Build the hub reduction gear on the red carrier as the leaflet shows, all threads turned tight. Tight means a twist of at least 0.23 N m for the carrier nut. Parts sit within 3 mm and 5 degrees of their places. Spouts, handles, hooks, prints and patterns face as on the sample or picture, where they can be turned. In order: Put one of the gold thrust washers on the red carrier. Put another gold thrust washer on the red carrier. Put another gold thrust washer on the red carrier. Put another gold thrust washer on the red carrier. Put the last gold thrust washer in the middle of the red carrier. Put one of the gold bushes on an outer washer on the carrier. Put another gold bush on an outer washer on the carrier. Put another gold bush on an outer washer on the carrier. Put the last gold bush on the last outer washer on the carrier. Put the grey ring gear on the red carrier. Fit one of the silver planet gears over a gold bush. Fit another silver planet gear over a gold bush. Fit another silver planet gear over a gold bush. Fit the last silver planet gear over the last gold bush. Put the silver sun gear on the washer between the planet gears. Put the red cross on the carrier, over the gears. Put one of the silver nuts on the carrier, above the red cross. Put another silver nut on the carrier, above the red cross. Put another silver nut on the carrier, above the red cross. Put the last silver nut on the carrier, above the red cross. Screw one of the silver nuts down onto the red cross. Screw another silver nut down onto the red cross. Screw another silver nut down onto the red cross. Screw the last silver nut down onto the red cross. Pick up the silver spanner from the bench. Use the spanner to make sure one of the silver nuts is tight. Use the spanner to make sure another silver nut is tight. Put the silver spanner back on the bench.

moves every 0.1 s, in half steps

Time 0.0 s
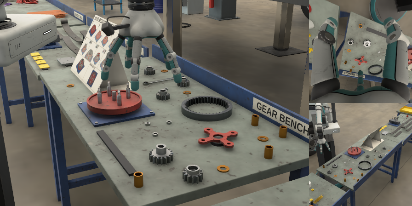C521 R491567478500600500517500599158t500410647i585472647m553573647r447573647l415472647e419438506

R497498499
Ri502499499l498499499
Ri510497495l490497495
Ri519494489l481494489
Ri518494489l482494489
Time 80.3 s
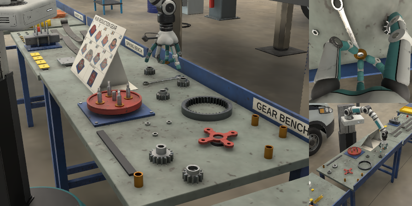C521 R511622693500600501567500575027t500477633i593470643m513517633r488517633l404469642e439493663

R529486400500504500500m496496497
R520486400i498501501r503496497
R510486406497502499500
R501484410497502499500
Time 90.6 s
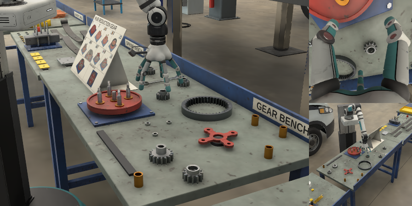C521 R500620621500600500573500568158t500413647i587472646m552572647r448571647l416472649e438476625

Rl497499497
Rl496499497 B501498500
Rl496499497 B506493500
Rl495499496 B513486500
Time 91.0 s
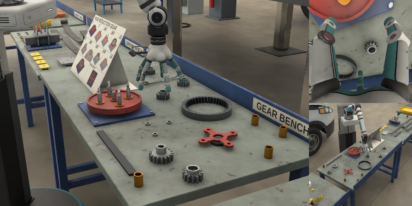C521 R501620619500600500573500568158t500410646i586472646m552573647r447572647l417473650e439476624

B520479500
Rl498499497 B525472500
B531466500
B536460500
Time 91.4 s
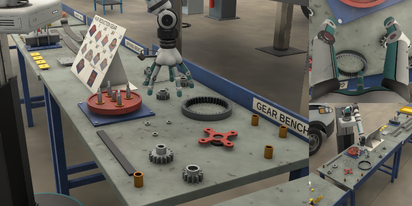C521 R509620607500600500573500568158t500410646i586472646m552573647r447572647l414472647e447477611

B540456500
B542453500
B545451500
B546449500
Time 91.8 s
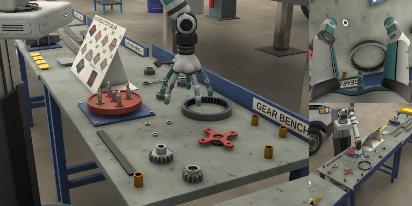C521 R526620581500600500573500568158t500410646i586472646m552573647r447572647l414472646e462477588

B546448500
B545449500
B544452500
B541455500
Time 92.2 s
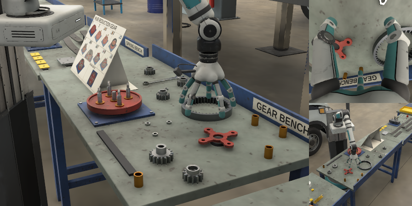C521 R542620556500600500573500568158t500410646i586472646m552573647r447572647l414472646e478476564

B538458500
B533463500
B528469500
B522476500
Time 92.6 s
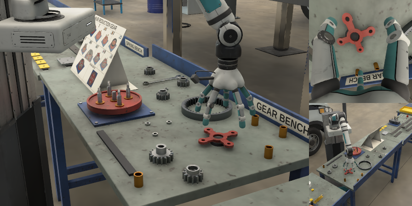C521 R553620539500600500573500568158t500410646i586472646m552573647r447572647l414472646e489476545

B516482500
B509490500
B503496500
hold
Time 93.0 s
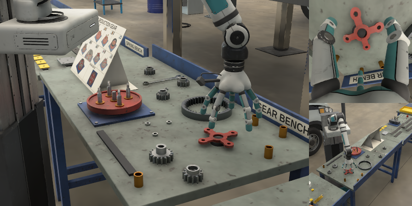C521 R556620535500600500573500568158t500410646i586472646m552573647r447572647l414472646e493476540

hold
hold
hold
hold
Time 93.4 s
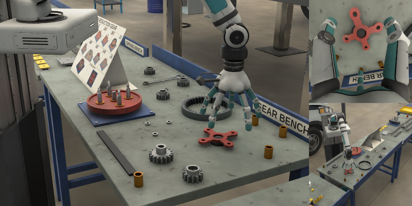C521 R556620535500600500573500568158t500410646i586472646m552573647r447572647l414472646e493476540

hold
hold
R497490499t500503500i497501500m499498500r501498500l503501500
R497478499t500506500i494502500m497495500r503495500l506502500
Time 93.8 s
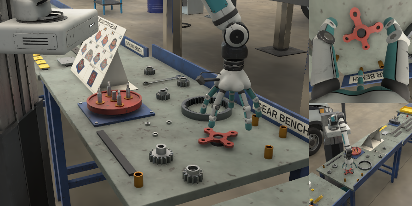C521 R556619535500600500573500568158t500411647i584473647m552572647r448571647l416473647e493476540

R499460498500502500500t500509500i491503500m495493500r505493500l509503500
R500446500500504500500t500510500i490503500m494492500r506492500l510503500
R502442504500506500500t500510500i490503500m494492499r506492499l510503500
R505444509500508500500t500507500i490503500m494492500r506492500l510503500
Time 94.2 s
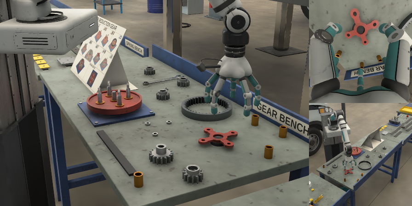C521 R556608536500600500576500565135t500424647i572476647m544561647r456561647l428476647e489470540

R512456514500508500500t500506500i490503500m494492500r506492500l510504500
R518472520500508500500t500505500i489504500m494491500r507491500l511504500
R523490526500508500500t500506500i489504500m494491500r507491500l511504500
R529508532500510500500t500507500i489504500m494491500r507491500l511503500
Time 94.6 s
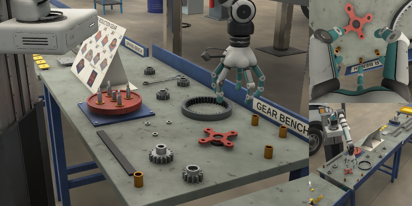C521 R561604541500600499580501560114t500431647i560481647m537551647r463551647l441481647e488468543

R536526540502512499500t500508500i489504500m494491500r506491500l511503500
R537540543502514499500t500509500i489504500m493491500r507491500l511504500
R538546545502516499500t500509500i489504500m493491500r507491500l511504500
R538550545500516500500t500509500i488503500m493491500r507490500l511504500
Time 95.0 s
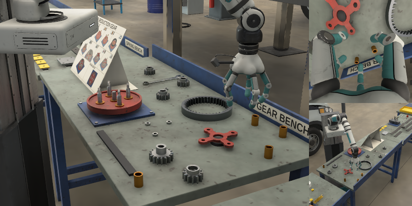C521 R570613550499600500586500551090t500442647i547485647m530541647r471540647l453485647e494478547

R538550545500514500500t500509500i488503500m493490500r507490500l512504500
R538550545501514497500t500509500i488503500m493490500r507490500l512504500
R536544540501512497500t500510500i489504500m493490500r507490500l512504500
R530538534501510497500t500511500i495502500m495494500r503495500l505501500
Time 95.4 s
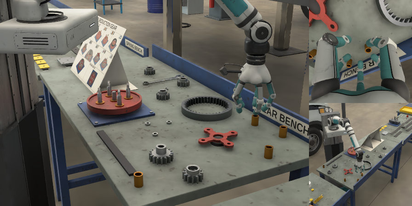C521 R578623560500600500590500543064t500453647i534489647m522530647r479529647l467489647e500493552

R524532528t500511500i495502500m496495500r503495500l505501500
R517524523500502500500t500511500i497501500m497496500r502497500l503501500
R510514515t500506499i498501499m499498499r501498499l502501499
R507508508t500506498i490503496m493491496r507491496l510504496
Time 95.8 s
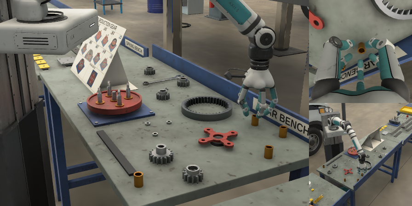C521 R582628564499600500591501541050t500465646i530490646m519526647r481526646l470490646e502502555

Rt500502500i499500500m499499500r501499500l501500500
Rt500502500
Rt500505499i494502498m497495498r504495498l506502498
R497498499t500500501i502500501m502502501r499502501l498499501
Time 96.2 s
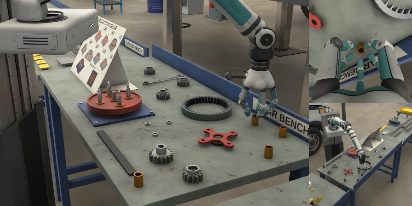C521 R583629565500600500591500541040t500469646i525492645m516521645r484521645l475492645e502503555

R497502499t500503501i500500501m501501501r500501501l499500501
R498520501502500499500t500505501i500500502m500500502r500500502l500500502
R498536501t500509500i494502500m496495500r503495500l506502500
R497528499t500510500i491503500m494492500r506492500l510503500
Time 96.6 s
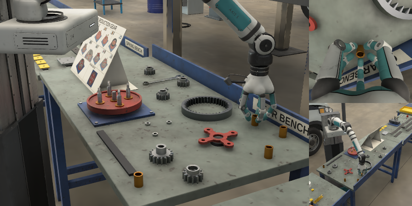C521 R583634565500600500591500541034t500475647i524492647m515521647r485520647l476492647e503507555

Rt500506500i495502500m496495500r503495500l507502500
R497498499t500505500i495502500m497495500r503496500l505502500
Rt500502499i498501499m498498499r502498499l502501499
Rt500505497i493502496m495493496r505494496l507502496
Rt500509495i488504493m492489493r508489493l512504493
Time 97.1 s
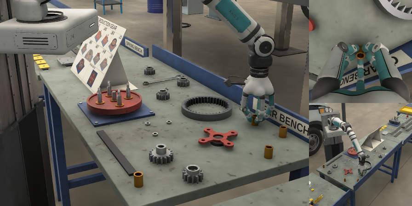C521 R583635565500600500591500541022t500481646i518494646m511515646r489515646l482494646e503508555

Rt500508496r507490494
Ri490503495l511503495
R497490499t500508497
R496480505
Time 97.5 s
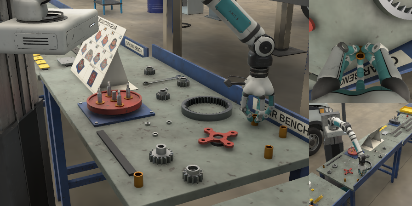C521 R583634565500600500591500541019t500482646i516495645m510514646r490514645l483495646e503507555

R489468517t500508496i490503495l512504494
R481458531m492491494
R473454547t500509495i489504494m492490493r508490494l513504493
R469454556t500510495i487504493m491488492r509488492l515504492
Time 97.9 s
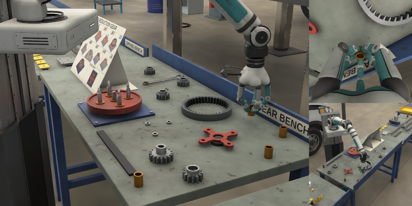C521 R579627572500600500591500541019t500483646i516495645m510514646r490514646l483495646e501499559

R471462555m490488491l515504491
R477470545
R484480529
R489486517
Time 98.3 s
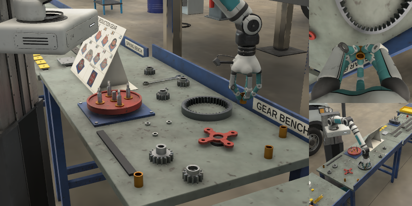C521 R575620582500600500591500541018t500483646i516495645m510514646r490514646l484495646e498492564

R492492507
hold
hold
hold
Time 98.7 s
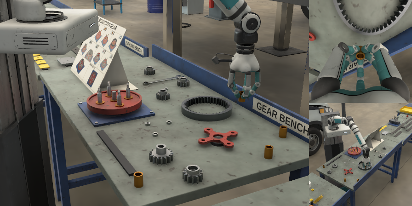C521 R574620583500600500591500541018t500483646i516495645m510514646r490514646l484495646e498491565

B499497500
B495488500
B490475500
B486462500
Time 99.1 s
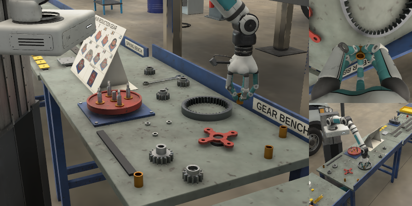C521 R570620577500600500591500541018t500483646i516495645m510514646r490514646l484495646e495491560

B483453500
R498496496 B480447500
B479444500
B479445501
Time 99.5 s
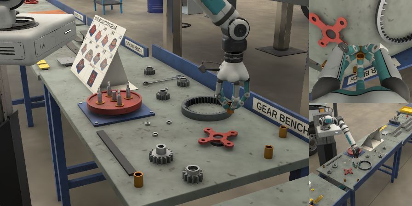C521 R560620558500600500591500541018t500483646i516495645m510514646r490514646l484495646e483491539

B481450501
B484458500
Rt500511494m490489492r510489492 B488469500
B493481500
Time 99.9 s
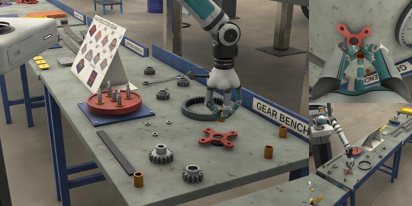C521 R549620539500600501591500541018t500483646i516495645m510514646r490514646l484495646e473492522

hold
hold
hold
hold
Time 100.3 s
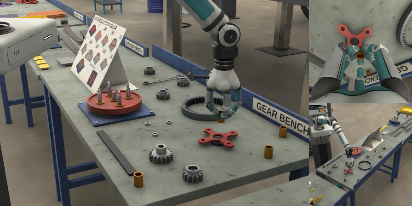C521 R549620540500600500591500541018t500483646i516495645m510514646r490514646l484495646e473492521

hold
hold
hold
hold
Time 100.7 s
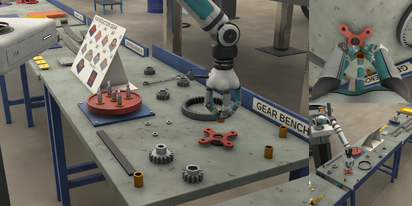C521 R549620539500600500591500541018t500483646i516495645m510514646r490514646l484495646e472491521

R487494509
R470490521
R449486540
R432482555
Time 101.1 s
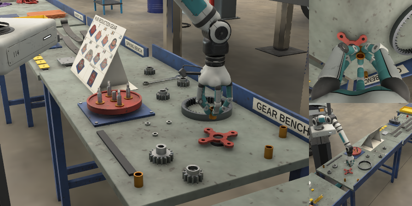C521 R543619544500600500591500541018t500483646i516495645m510514646r490514646l484495646e470487523

R422478566
R418478568
R418480566
R418480566
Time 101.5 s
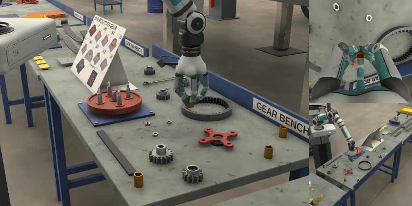C521 R525614561500600500591500541018t500483646i516495645m510514646r490514646l484495646e462477532

R417478569
R417478569501502502500
R418480568
R418480568
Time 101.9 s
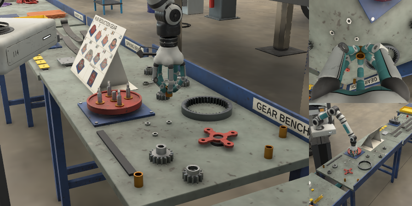C521 R509611574500600500592500540018t500483646i516495645m510514646r490514646l484495646e453470540

R418478566500500500500
R416478567
R417480569
R418480568
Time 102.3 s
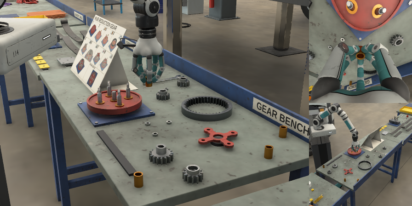C521 R490606592501600500592500540018t500483646i516495645m510514646r490514646l484495646e443464547

R419482565
R423484563
R432494555
R446504543m489490492r509488492l515504491
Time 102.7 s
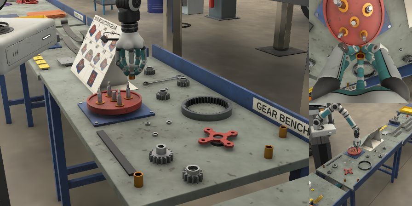C521 R475604605500600500592500540018t500483646i516495645m510514646r490514646l484495646e434462554

R466512525
R483514511
hold
hold
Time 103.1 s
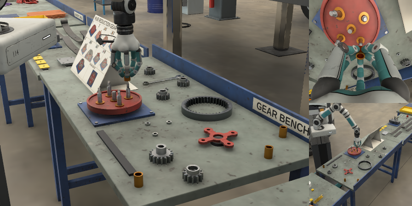C521 R472607608500600500592500540018t500483646i516495645m510514646r490514646l484495646e433464557

hold
R499498498500502500500
hold
hold
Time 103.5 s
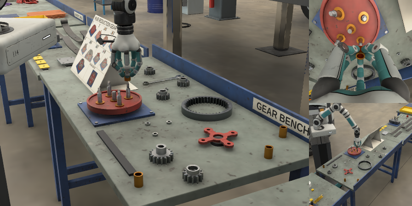C521 R472607608500600500592500539018t500483646i516495645m510514646r490514646l484495646e433464557

R499504498
R499512498
R499524498
R499532498
